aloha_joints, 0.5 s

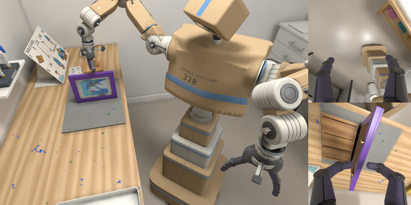R joints 21 134 -43 109 -53 34 42, 201 -606 215, 11 1 -99, 55 83 7, 30, tips 0 -23 130, 0 23 130. L joints 136 18 -132 74 -79 46 -135, 454 279 283, 0 0 -100, 0 -100 0, 126, tips 0 75 146, 0 -74 147. Torso joints 457. Base. Camera 847 189 857, -63 -38 -67, -51 86 0
[2.373, 0.308, -2.305, 1.294, -1.378, 0.811, -2.354, 1.00, 0.000, 0.075, 0.146, 0.000, -0.074, 0.147, 0.370, 2.344, -0.743, 1.901, -0.917, 0.586, 0.728, 0.24, 0.000, -0.023, 0.130, 0.000, 0.023, 0.130, 0.457, 0.000, 0.000, 0.000]

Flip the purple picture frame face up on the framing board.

[2.375, 0.311, -2.303, 1.300, -1.379, 0.810, -2.352, 1.00, 0.000, 0.075, 0.146, 0.000, -0.074, 0.147, 0.188, 2.310, -0.583, 1.812, -1.012, 0.619, 0.960, 0.24, 0.000, -0.024, 0.130, 0.000, 0.023, 0.130, 0.457, 0.000, 0.000, 0.000]
